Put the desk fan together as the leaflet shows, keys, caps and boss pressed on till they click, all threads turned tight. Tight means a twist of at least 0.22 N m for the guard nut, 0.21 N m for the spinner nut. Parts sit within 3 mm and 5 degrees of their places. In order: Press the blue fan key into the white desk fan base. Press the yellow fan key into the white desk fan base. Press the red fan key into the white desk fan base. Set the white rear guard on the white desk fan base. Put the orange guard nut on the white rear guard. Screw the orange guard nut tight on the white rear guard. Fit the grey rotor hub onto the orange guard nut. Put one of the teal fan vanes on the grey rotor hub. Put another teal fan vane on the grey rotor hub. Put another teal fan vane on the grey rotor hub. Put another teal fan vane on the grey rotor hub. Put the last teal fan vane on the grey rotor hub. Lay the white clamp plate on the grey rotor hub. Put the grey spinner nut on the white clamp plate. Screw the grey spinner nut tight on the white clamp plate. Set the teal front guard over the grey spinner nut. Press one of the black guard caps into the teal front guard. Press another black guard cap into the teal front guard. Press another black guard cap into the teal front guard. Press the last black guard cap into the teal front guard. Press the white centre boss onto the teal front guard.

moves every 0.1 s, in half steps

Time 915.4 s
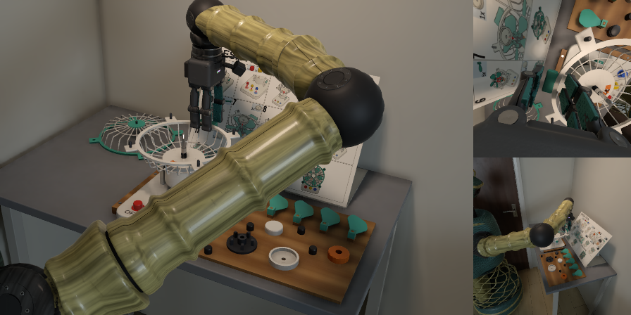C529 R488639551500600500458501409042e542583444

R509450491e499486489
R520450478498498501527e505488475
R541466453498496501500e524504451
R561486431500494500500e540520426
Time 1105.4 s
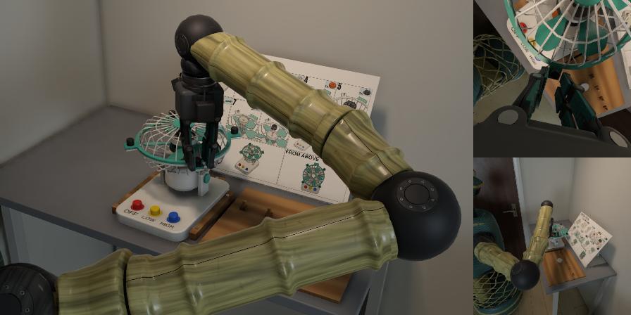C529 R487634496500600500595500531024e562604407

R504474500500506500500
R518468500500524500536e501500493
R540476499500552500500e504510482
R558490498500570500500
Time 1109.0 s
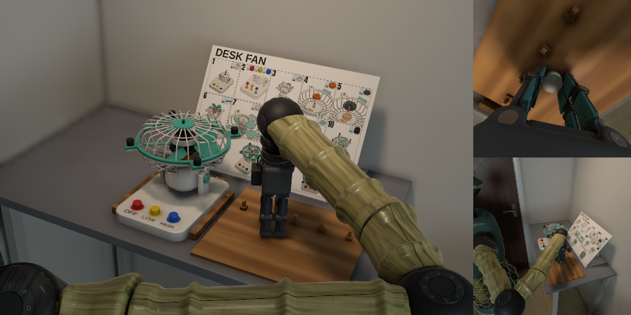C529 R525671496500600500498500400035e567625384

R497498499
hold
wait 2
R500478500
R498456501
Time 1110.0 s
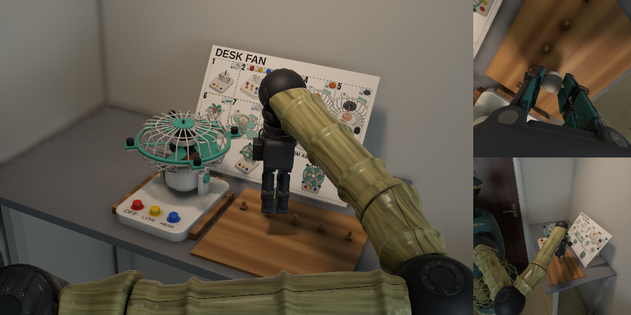C529 R525657496500600500499500400035e567621385

R498440501
R495438503
R482434512
R465430523e493460542
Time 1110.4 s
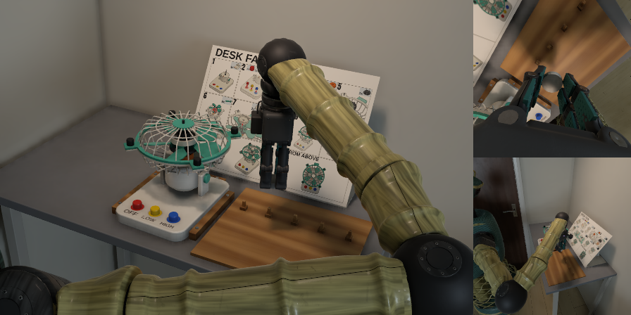C529 R523641497500600500499500400035e566616388

R450430534
R441430538
R436430541
R433434545
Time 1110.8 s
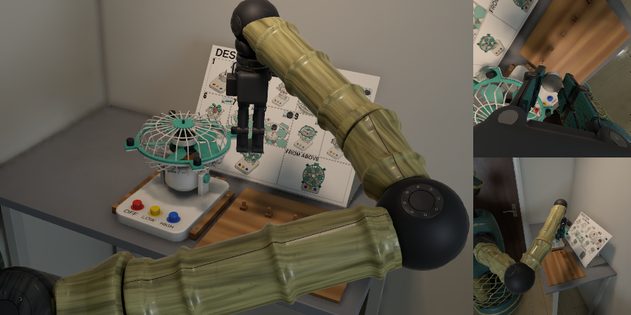C529 R512628504500600500498500400035e562603401

R428450548e476448570
R421464551
R418480555
R417488556
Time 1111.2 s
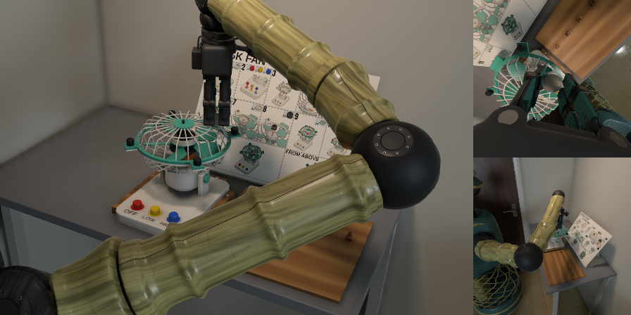C529 R493619517500600500499500400035e556591417

R416494554e466464573
R423498550
R443506537
R464514522
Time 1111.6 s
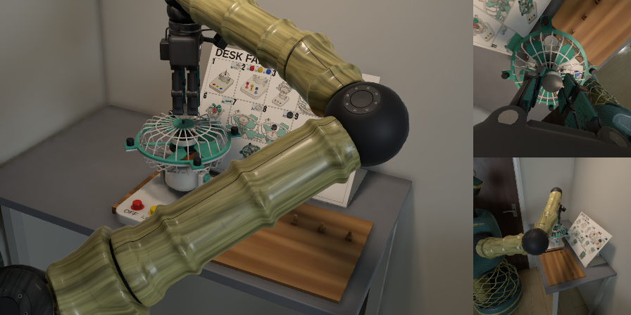C529 R478619526501600500498500400035e548584431

R484512508
hold
hold
hold
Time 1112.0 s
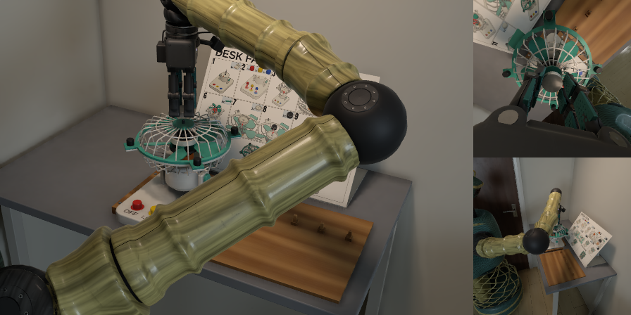C529 R477621527500600500498500400035e548584432

R498512501
R498522501
R498522501
R500518500
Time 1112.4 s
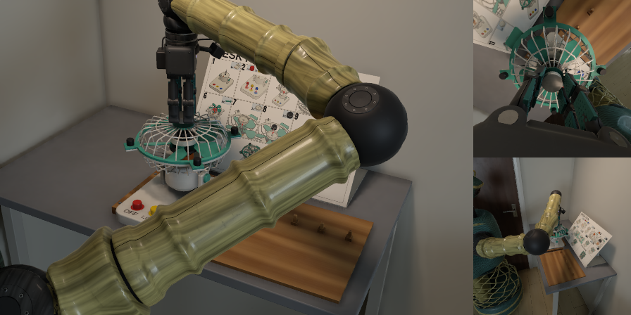C529 R477624527500600500499500400035e548585432

R499516498
R498520501e506516503
R498518501
R498520501
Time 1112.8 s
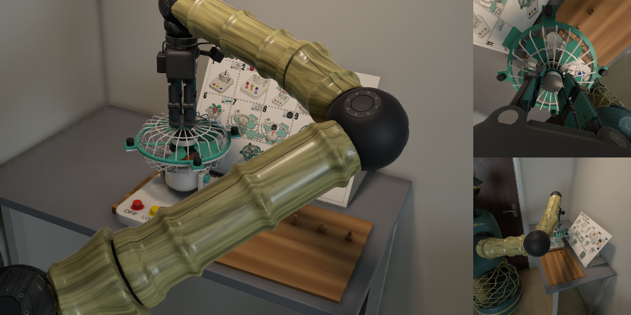C529 R477626527500600500498500400035e549586433

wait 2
R498514501
R498508501
R498502501
R498496501
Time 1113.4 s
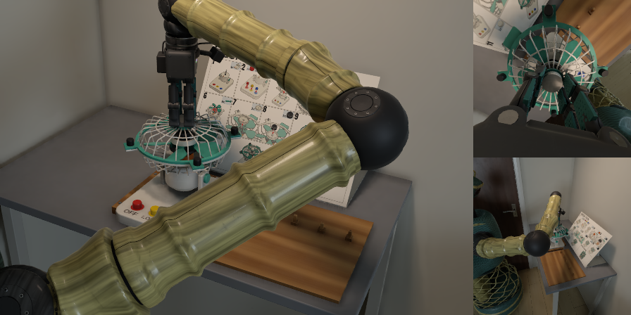C529 R477626527500600500498500400035e549586433

hold
R497494499
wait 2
R499494498500500500510
R499494498498500501508
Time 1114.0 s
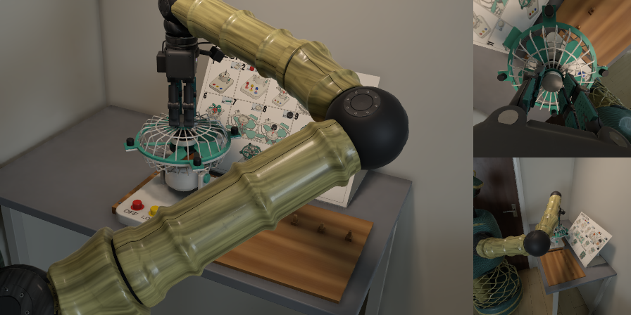C529 R477626527500600500498500400043e549586432

hold
R498502501
R500494500
R500474500
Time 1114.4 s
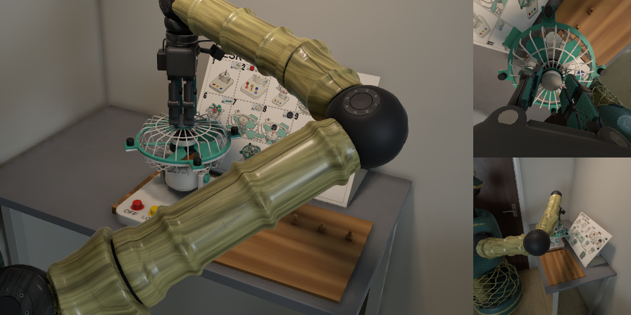C529 R477624527500600500498500400043e548585433

R507450501502500499540
R523432501500500500540e495484491
R537422501500500500540e496486488
R546420501500500500540e491470480
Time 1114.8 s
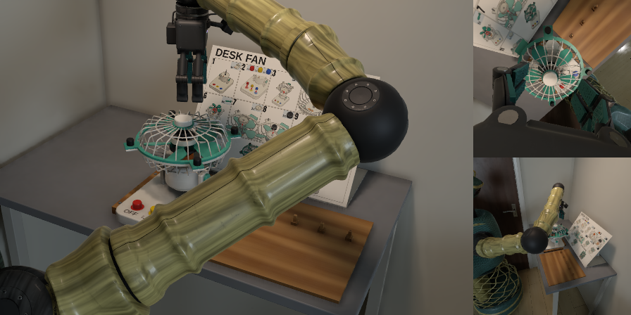C529 R482611527500600500499500400088e547582431

R543426500500500500524e486458474
R532438501e484460479
R521464500e488474486
R510486502
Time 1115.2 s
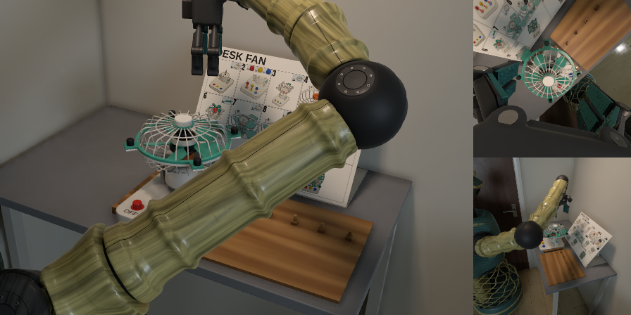C529 R489598527499600500499500400112e545574426

hold
hold
hold
hold
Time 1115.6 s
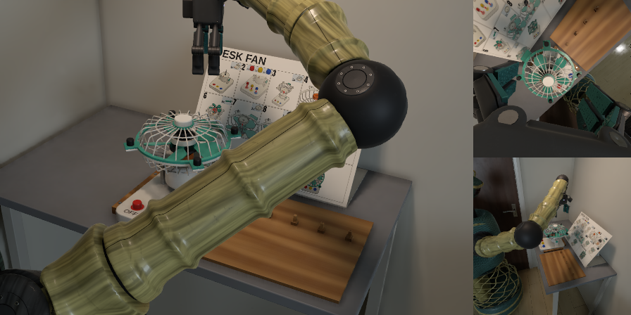C529 R490598527499600500499500400112e544574426

hold
hold
hold
hold
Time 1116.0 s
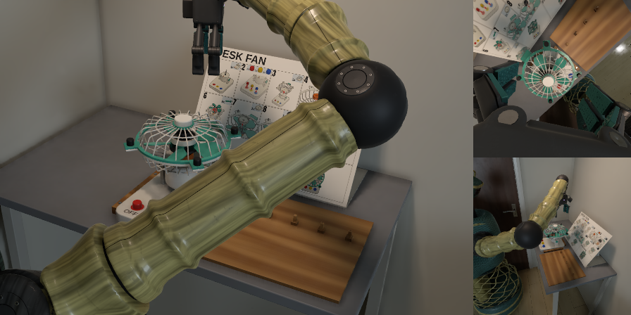C529 R490598527500600500499500400112e544574426

hold
hold
hold
hold
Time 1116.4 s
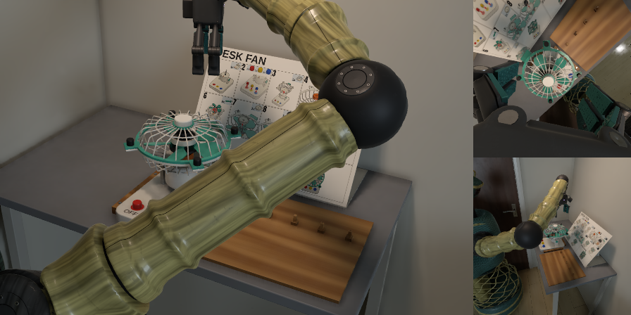C529 R490598527500600500499500400112e544574426

done
